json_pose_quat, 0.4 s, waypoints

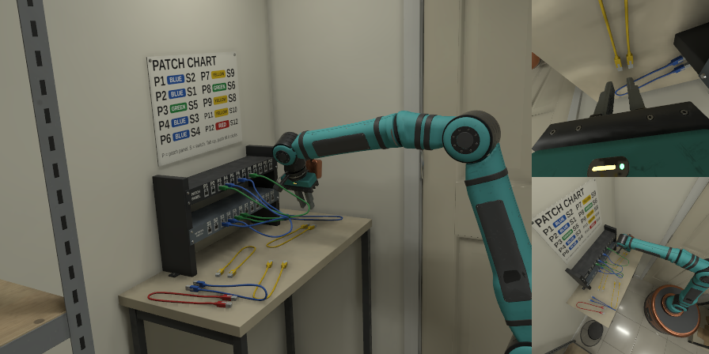R 784 -55 92, 0 -40 -91, 100 0 0, 23. Camera -174 1374 599, 60 -76 -23, -79 -61 -6
{"arm": {"position": [0.784, -0.055, 0.092], "rotation": [0.147, 0.692, 0.692, -0.145], "gripper": 0.023}}

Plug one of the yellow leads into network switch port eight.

{"arm": {"position": [0.783, -0.069, 0.020], "rotation": [0.146, 0.697, 0.686, -0.148]}}
